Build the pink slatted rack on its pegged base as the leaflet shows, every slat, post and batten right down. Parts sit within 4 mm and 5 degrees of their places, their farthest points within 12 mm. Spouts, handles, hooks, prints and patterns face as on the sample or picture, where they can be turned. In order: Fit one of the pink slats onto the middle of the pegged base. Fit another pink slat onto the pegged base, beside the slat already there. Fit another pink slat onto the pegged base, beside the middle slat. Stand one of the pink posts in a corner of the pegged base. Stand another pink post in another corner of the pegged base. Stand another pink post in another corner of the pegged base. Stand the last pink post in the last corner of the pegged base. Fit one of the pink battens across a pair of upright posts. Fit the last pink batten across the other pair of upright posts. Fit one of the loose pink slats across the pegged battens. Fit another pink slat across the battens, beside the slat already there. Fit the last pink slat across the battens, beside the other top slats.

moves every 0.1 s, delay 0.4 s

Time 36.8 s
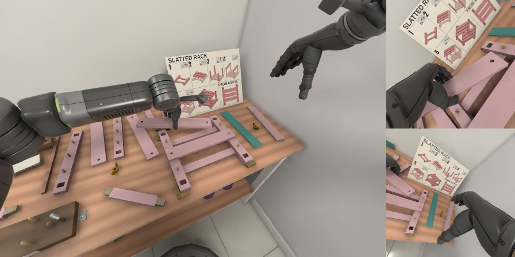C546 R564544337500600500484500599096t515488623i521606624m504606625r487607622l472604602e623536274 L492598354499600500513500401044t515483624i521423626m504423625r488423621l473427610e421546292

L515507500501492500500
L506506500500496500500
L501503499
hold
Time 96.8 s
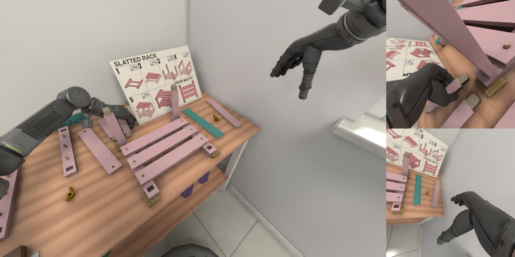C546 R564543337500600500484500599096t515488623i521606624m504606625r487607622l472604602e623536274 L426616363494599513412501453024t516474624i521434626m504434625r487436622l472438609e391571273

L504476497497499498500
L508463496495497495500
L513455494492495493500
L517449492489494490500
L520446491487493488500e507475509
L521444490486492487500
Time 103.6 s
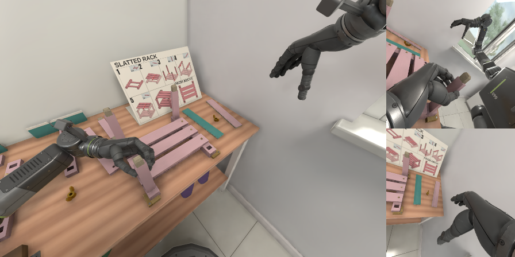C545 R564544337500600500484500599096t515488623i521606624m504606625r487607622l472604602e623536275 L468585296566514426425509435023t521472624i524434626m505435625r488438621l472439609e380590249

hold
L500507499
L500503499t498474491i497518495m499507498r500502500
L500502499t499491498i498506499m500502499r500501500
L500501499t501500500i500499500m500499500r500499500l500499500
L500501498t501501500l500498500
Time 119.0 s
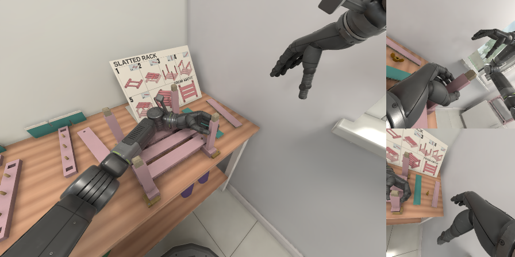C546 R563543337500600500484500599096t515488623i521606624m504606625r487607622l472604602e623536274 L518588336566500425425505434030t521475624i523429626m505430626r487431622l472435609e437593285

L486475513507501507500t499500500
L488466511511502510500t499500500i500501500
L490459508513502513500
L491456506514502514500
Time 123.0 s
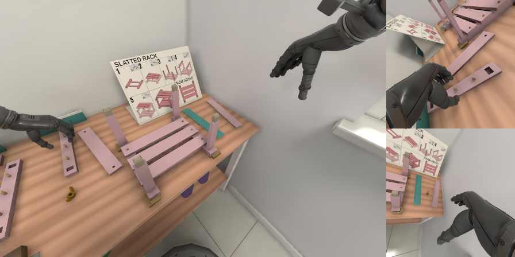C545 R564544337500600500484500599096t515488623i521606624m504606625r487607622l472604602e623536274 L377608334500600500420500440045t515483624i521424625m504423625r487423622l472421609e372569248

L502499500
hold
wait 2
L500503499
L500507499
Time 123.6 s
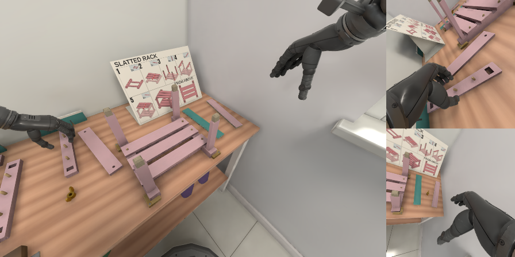C545 R564544337500600500484500599096t515488623i521606624m504606625r487607622l472604602e623536274 L377607334500600500420500440045t515483624i521424625m504423625r487423622l472421609e373569248

L500513499
L500516499
L500516499
L500513500t500497500i500502500m500503500r500502500l501502500
L501510499t500496500i500501500m500501500
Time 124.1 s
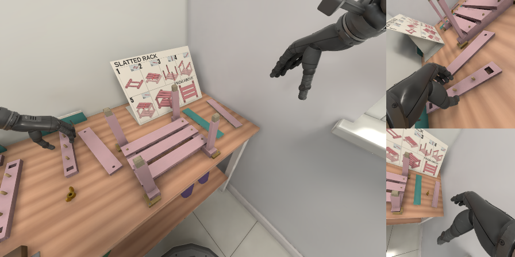C545 R564544337500600500484500599096t515488623i521606624m504606625r487607622l472604602e623536274 L377610334500600500420500440045t515483624i521424625m504423625r487423622l472421609e373570248

L501506499t500490499i500505500m500502500
L500502499t500498500i500501500
Lt500502500
Lm500501500
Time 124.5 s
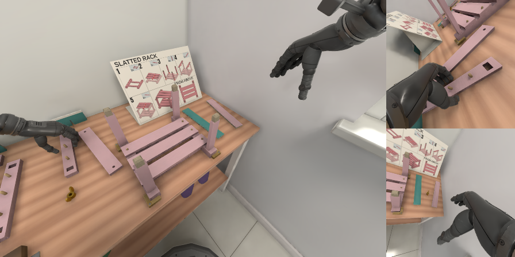C545 R564544337500600500484500599096t515488623i521606624m504606625r487607622l472604602e623536274 L377616334500600500420500440043t515482624i521425625m504424625r487424622l472422609e373573248

Lt500499500i500502500m500502500r500503500l500502500
Lt500496500i500504500m500505500r500506500l500504500
hold
Lt500496500i500504500m500505500r500506500l500504500
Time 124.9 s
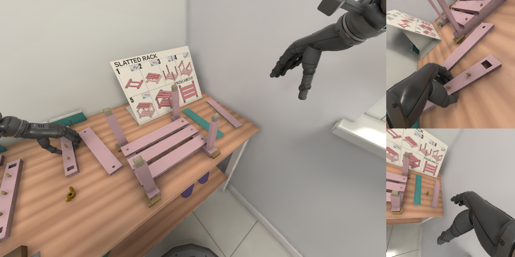C545 R564544337500600500484500599096t515488623i521606624m504606625r487607622l472604602e623536274 L377617334500600500420500440039t515480624i521426625m504425625r487425622l473423609e373573248

Lt500501500i500504500m501500500r500501500l500504500
Lt500493499m500501500r500502499l500505500
Lt501483496i499507498m500503499r500503499
Lt502476493i499510497m500506498
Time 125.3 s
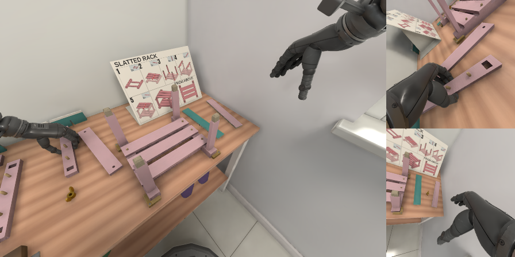C545 R564544337500600500484500599096t515488623i521606624m504606625r487607622l472604602e623536274 L377617334500600500420500440034t515478624i521429625m504429625r487430622l473427609e373573248

Lt501478494
Lt501478494i500513497m500507498l500501500
Lt500479494r501504499
hold
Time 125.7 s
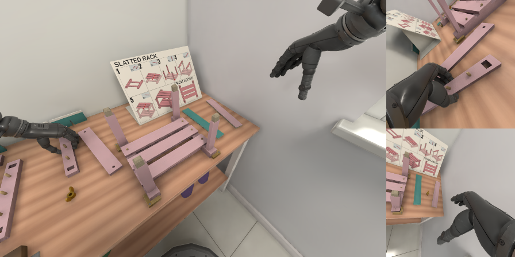C545 R564544337500600500484500599096t515488623i521606624m504606625r487607622l472604602e623536274 L377617334500600500420500440031t516476624i521430625m504430625r487431622l473432609e373573248

hold
L501497498
L503493496
L506485494
L511477494
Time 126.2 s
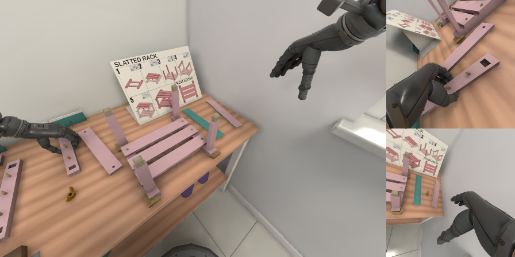C545 R564544337500600500484500599096t515488623i521606624m504606625r487607622l472604602e623536274 L377617334500600500420500440030t516475624i521430625m504430625r488431622l473433609e373573248

L518468495
L525462496e495487496
L532457499e497485501
L537454502
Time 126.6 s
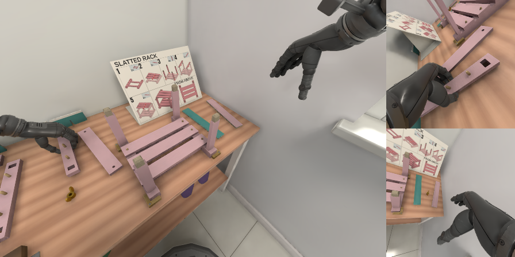C545 R564544337500600500484500599096t515488623i521606624m504606625r487607622l472604602e623536274 L380611332500600500420500440030t516475624i521430625m504430625r488431622l473433609e372572246

L540453504
L540453504t499479494r500503499
L540453503
L540453503
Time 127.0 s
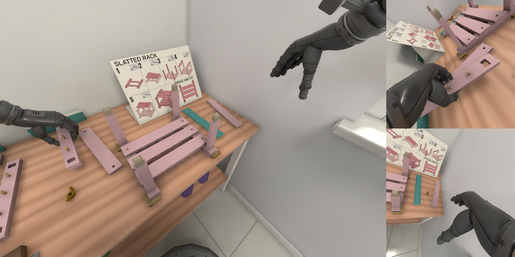C545 R564543337500600500484500599096t515488623i521606624m504606625r487607622l472604602e623536274 L391596332500600500420500440030t516475624i521430625m504430625r488431622l473433609e371566246

L541452503
L541453504
L541457505501501500500e515479525
L543462506e517479525
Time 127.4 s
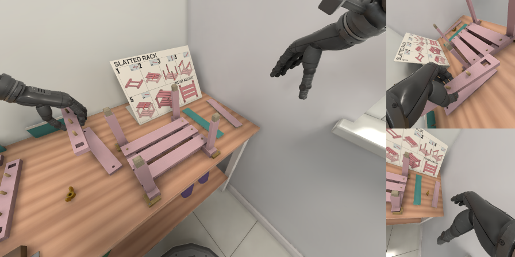C546 R564543337500600500484500599096t515488623i521606624m504606625r487607622l472604602e623536274 L407578334500600500420500440030t516475624i521430625m504430625r487431622l473433609e373561253

L547472508e520483526
L551483510500500499500e523489527
L556494512e525494527
L557500514
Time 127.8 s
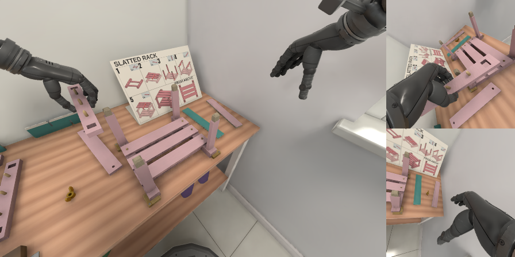C546 R564543337500600500484500599096t515488623i521606624m504606625r487607622l472604602e623536274 L423561336500600500419500441030t516475624i521430625m504430625r487431622l473433609e379553263

L559503515
L558503515
L558503514
L558502514
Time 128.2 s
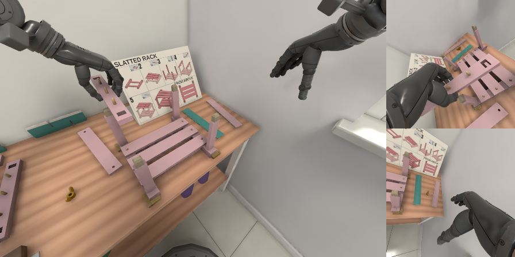C545 R564544337500600500484500599096t515488623i521606624m504606625r487607622l472604602e623536274 L445558341500600500419500441030t516475624i521430625m504430625r487431622l473433609e389550274

L558501514e540491522
L558500514e543489521
L557500513t498479494m501507498e544490518
L554501512500501499500
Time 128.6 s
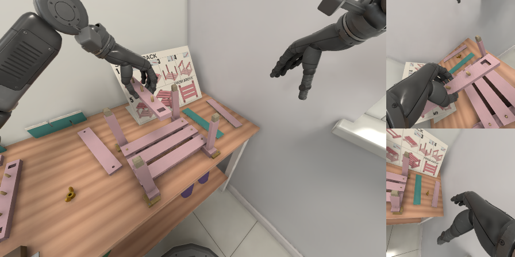C545 R564544337500600500484500599096t515488623i521606624m504606625r487607622l472604602e623536274 L471559348500600500419500441030t516475624i521430625m504430625r487431622l473433609e403549284

L545502510
L534505508
L520505504501500500500
L509505501
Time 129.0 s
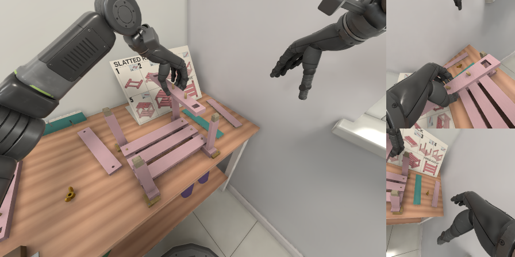C546 R564544337500600500484500599096t515488623i521606624m504606625r487607622l472604602e623536274 L492560353500600499419500441030t515475624i521430625m504430625r487431622l473433609e421545291

hold
hold
L499499499
L500499499t501478494r500503499
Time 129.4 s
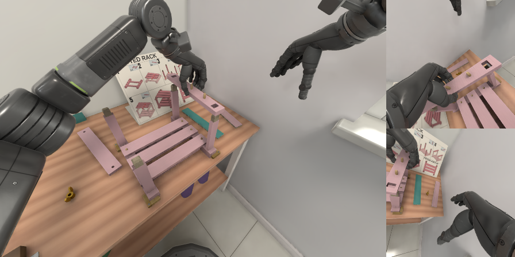C546 R563543337500600500484500599096t515488623i521606624m504606625r487607622l472604602e622536274 L501562355500600500419500442030t514476624i521431625m504430625r487431622l473433609e429545294

hold
L499499498500499500500
L499501498500498500500
L499504498500497500500
L499506498500496500500
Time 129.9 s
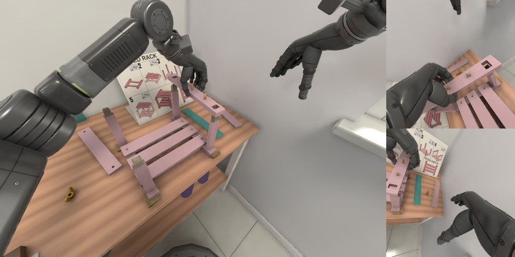C546 R564543337500600500484500599096t515488623i521606624m504606625r487607622l472604602e623536274 L502562356501600500419500442030t514476624i521431625m504430625r487430621l473433609e429545294

L499507499
L499507499500498500500
L500507499
L500507498
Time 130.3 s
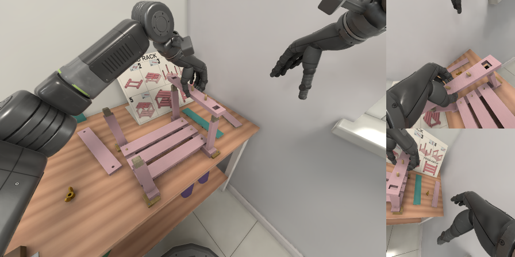C546 R564543337500600500484500599096t515488623i521606624m504606625r487607622l472604602e623536274 L502564355500600500421500439030t514476624i521431625m505430625r487430621l473433609e428546294

L499506498
L499505499
L499503499
hold
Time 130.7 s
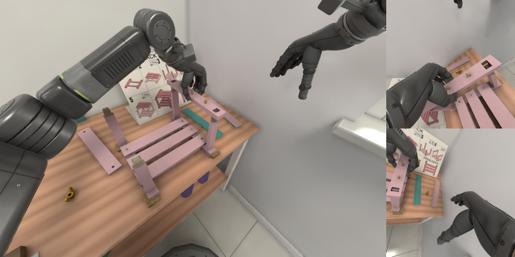C546 R564543337500600500484500599096t515488623i521606624m504606625r487607622l472604602e623536274 L502567355500600500422500437030t514476624i521431625m505430625r487430621l473433609e428548294

hold
hold
hold
hold
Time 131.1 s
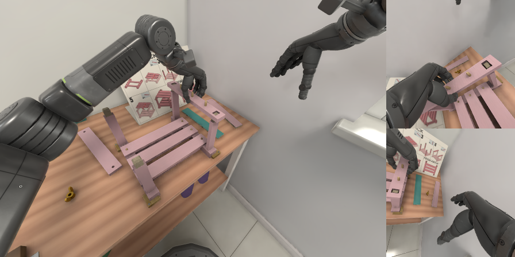C546 R564543337500600500484500599096t515488623i521606624m504606625r487607622l472604602e623536274 L502569355500600500422500437030t514476624i521431625m505430625r487430621l473433609e427549294

L498499498t502478494r500502500
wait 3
L499502499t502474492i499514496m500508498r501504499
L498505499t503473491
L498510498i499515496
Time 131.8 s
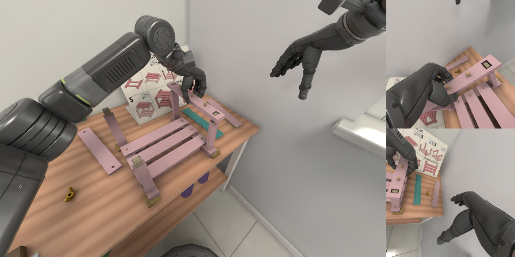C546 R564543337500600500484500599096t515488623i521606624m504606625r487607622l472604602e623536274 L502569355500600500422500437030t515475624i521431625m505430625r487430622l473433609e427549293

L498512498
L497517499e495507499
L495520500
L496522500
L497523500
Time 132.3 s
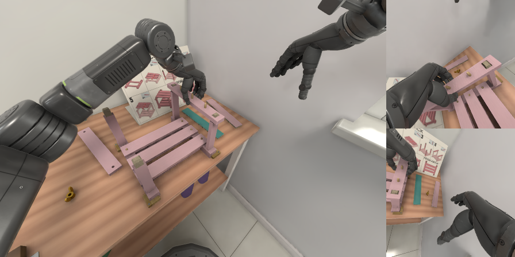C545 R563543337500600500484500599096t515488623i521606624m504606625r487607622l472604602e622536274 L502571355501600500422501438029t516475624i521430625m504430625r488431621l473433609e426551294

L497521500
hold
hold
hold
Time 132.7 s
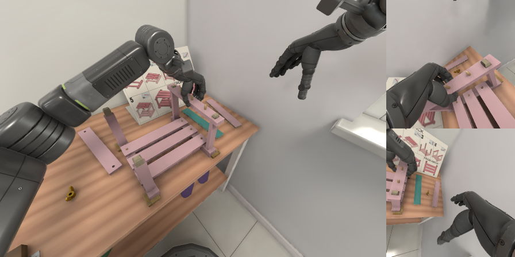C545 R563543337500600500484500599096t515488623i521606624m504606625r487607622l472604602e623536275 L502573356502600502422502438029t515475624i521430625m504430625r488430621l473433609e425552294

hold
L498512499499500501500
L498505499500500501500t502480494i500511497m500506498r500502500
L498502499500500500500t501493499i500504500m500502500r500501500
L499501499t500501500i500499500m500499500r500499500l500499500
L499501498t500501500l500498500
L499500498t500501500i500498500m500498500r500498500l500497500
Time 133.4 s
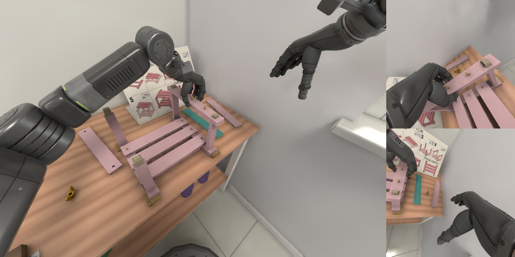C545 R564543337500600500484500599096t515488623i521606624m504606625r487607622l472604602e623536275 L501573355502600502422503438029t515475624i521430625m504430625r488430621l473433609e425552294

Lt500502500i500498500m500498500r500498500l500497500
L499499498t500504500i500496500m500496500r500496500l500496500
L499495498
L499489498i500499500m500498500l500495500
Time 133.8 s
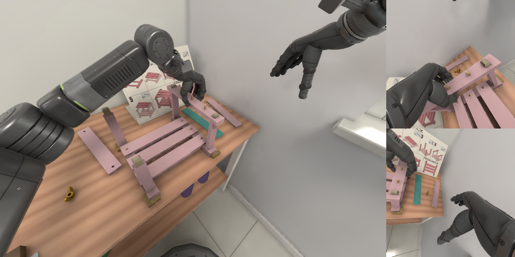C546 R564543337500600500484500599096t515488623i521606624m504606625r487607622l472604602e623536274 L501572355502600502422503438035t515477624i521428625m504428625r488428622l473431609e424551293

L500477497r500499500l500494500
L499467495501500499500t500502501i500499500m500499500r500498500l500494500
L496461491
L491463489502499500500
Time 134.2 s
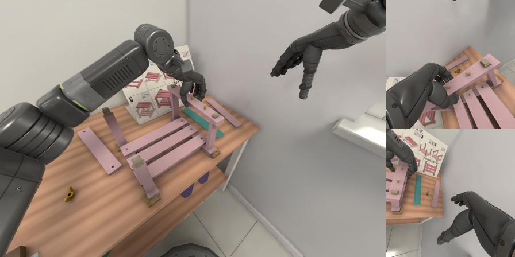C546 R564543337500600500484500599096t515488623i521606624m504606625r487607622l472604602e623536274 L501571354502600502422502438041t515481624i521425625m504425625r488425622l472427610e425551293

L479481488504498504500
L467502489506497508500e472497491
L460521489505497508500e464508488
L460528486503498506500e462515486
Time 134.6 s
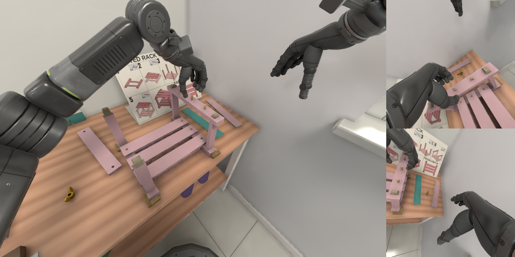C546 R564543337500600500484500599096t515488623i521606624m504606625r487607622l472604602e623536274 L500558352502600503422504437044t515483625i521424625m504424625r488423622l472421610e424544292

L466531482498501500500
L474529479494503494500
L483521482493503492500
L490513487495502494500
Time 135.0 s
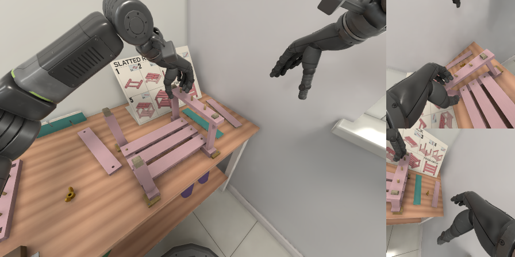C545 R563544337500600500484500599096t515488623i521606624m504606625r487607622l472604602e623536274 L484565347492599510424501435044t515483625i521424625m504424625r488423622l472421610e411546288

L496505493
L499501497499501499500
hold
L499500499
